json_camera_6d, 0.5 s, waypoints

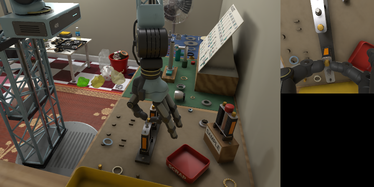R 30 92 740, 0 84 54, 89 24 -37, 10, tips 0 -18 158, 30 101 174, 0 15 160, -30 103 173. Base. Camera 1359, 0 -84 -54
{"arm": {"position": [0.030, 0.092, 0.740], "rotation": [0.447, -0.480, 0.755, 0.894, 0.244, -0.375], "gripper": 0.010, "thumb": [0.000, -0.018, 0.158], "index": [0.030, 0.101, 0.174], "middle": [0.000, 0.015, 0.160], "ring": [-0.030, 0.103, 0.173]}, "base": [0.000, 0.000, 0.000]}

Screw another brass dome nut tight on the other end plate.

{"arm": {"position": [0.031, 0.090, 0.741], "rotation": [-0.467, -0.477, 0.745, 0.884, -0.248, 0.395], "gripper": 0.005, "thumb": [0.000, -0.014, 0.158], "index": [0.030, 0.125, 0.157], "middle": [0.000, 0.012, 0.160], "ring": [-0.030, 0.125, 0.157]}, "base": [0.000, 0.000, 0.000]}
